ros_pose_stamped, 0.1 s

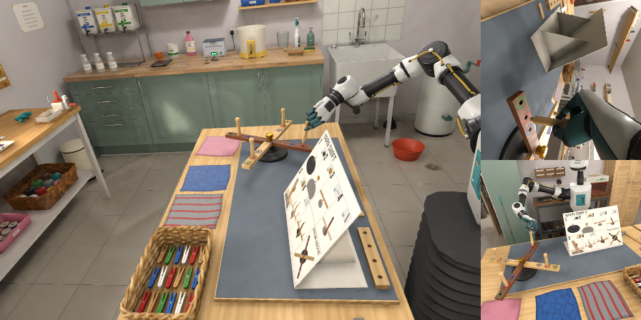R 588 -380 179, 75 -1 -66, 1 100 1, 3, tips 16 34 124, 16 58 126, 7 45 63, -11 43 56, -22 42 51. Base. Camera 402 832 770, 33 -79 -51, -94 -33 -10
pose: {position: {x: 0.5876, y: -0.3797, z: 0.1790}, orientation: {x: 0.008, y: 0.911, z: 0.001, w: 0.413}}
gripper: {position: 0.0027}
thumb: {thumb_x: 0.0158, thumb_y: 0.0339, thumb_z: 0.1239}
index: {index_x: 0.0157, index_y: 0.0582, index_z: 0.1258}
middle: {middle_x: 0.0069, middle_y: 0.0449, middle_z: 0.0632}
ring: {ring_x: -0.0105, ring_y: 0.0429, ring_z: 0.0556}
little: {little_x: -0.0221, little_y: 0.0417, little_z: 0.0509}
base: {forward: 0.0000, left: 0.0000, turn_left: 0.000}

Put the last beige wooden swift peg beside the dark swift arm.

pose: {position: {x: 0.5877, y: -0.3797, z: 0.1673}, orientation: {x: 0.008, y: 0.911, z: 0.000, w: 0.413}}
gripper: {position: 0.0000}
thumb: {thumb_x: 0.0165, thumb_y: 0.0440, thumb_z: 0.1208}
index: {index_x: 0.0177, index_y: 0.0463, index_z: 0.1213}
middle: {middle_x: 0.0068, middle_y: 0.0450, middle_z: 0.0632}
ring: {ring_x: -0.0103, ring_y: 0.0428, ring_z: 0.0556}
little: {little_x: -0.0216, little_y: 0.0417, little_z: 0.0509}
base: {forward: -0.0001, left: 0.0001, turn_left: 0.000}
